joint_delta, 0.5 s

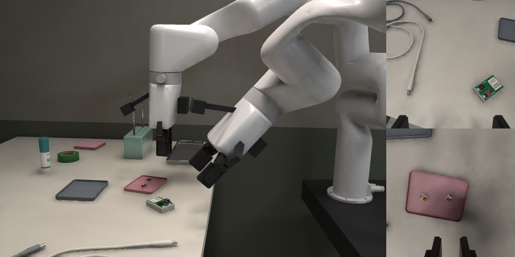R joints 35 18 -19 100 5 61 23, 590 -156 101, 3 -1 -100, -15 -99 1, 19. L joints 27 -2 13 133 -63 35 99, 499 54 108, 67 11 -73, 17 -98 2, 82. Camera 513 770 347, 1 -98 -22, -100 -1 0

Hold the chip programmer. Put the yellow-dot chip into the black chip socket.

R504609486382549529714499 L600731546291389818767497
